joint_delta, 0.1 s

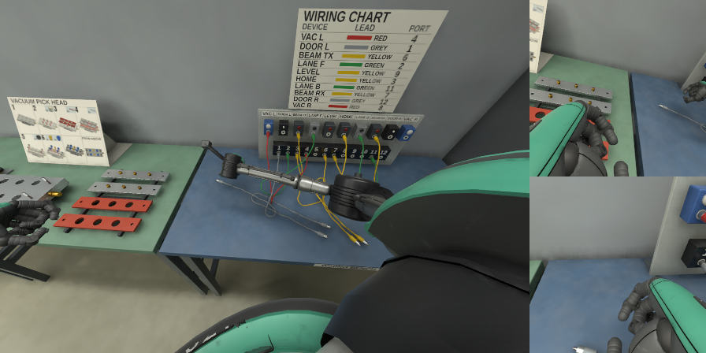R joints 43 29 -57 83 4 -69 118, 619 -150 91, 44 31 -84, 58 -82 0, 11, tips 18 28 106, 17 66 107, 6 44 74, -10 40 66, -22 39 60. L joints 28 67 -29 87 121 -59 -3, 481 289 224, -22 -73 -65, -97 24 5, 11, tips 18 -28 106, 17 -65 108, 6 -43 74, -10 -40 66, -21 -39 60. Torso joints 386. Base. Head -28 45. Camera 79 -38 596, 61 -33 -72, -47 -88 1

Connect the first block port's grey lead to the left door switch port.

R489473485435468552521499i500501500m500500500r500500500l500500500 L500500500500501500500501t500501501i500500500m500500500r500500499l500500500 B500500500 E501500
